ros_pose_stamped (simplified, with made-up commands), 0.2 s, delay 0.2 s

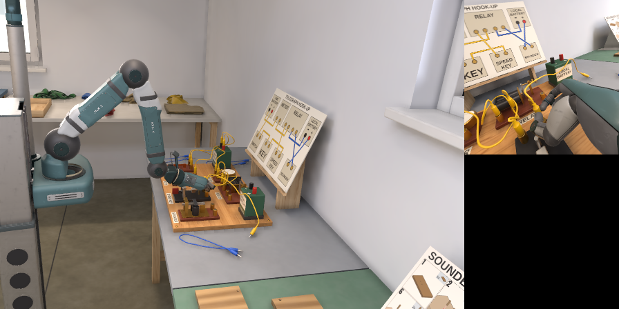R 589 -14 71, 65 49 -58, 60 -80 0, 2, tips 20 34 107, 18 56 108, 6 45 62. Base. Camera 38 -1443 755, 39 86 -33, 92 -39 7
pose: {position: {x: 0.5890, y: -0.0142, z: 0.0712}, orientation: {x: -0.841, y: -0.284, z: -0.436, w: 0.146}}
gripper: {position: 0.0016}
thumb: {thumb_x: 0.0199, thumb_y: 0.0341, thumb_z: 0.1067}
index: {index_x: 0.0185, index_y: 0.0561, index_z: 0.1076}
middle: {middle_x: 0.0062, middle_y: 0.0453, middle_z: 0.0616}
base: {forward: 0.0000, left: 0.0000, turn_left: 0.000}

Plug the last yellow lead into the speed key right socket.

pose: {position: {x: 0.5894, y: -0.0136, z: 0.0624}, orientation: {x: -0.841, y: -0.284, z: -0.436, w: 0.147}}
gripper: {position: 0.0000}
thumb: {thumb_x: 0.0208, thumb_y: 0.0528, thumb_z: 0.0957}
index: {index_x: 0.0223, index_y: 0.0395, index_z: 0.0966}
middle: {middle_x: 0.0062, middle_y: 0.0455, middle_z: 0.0624}
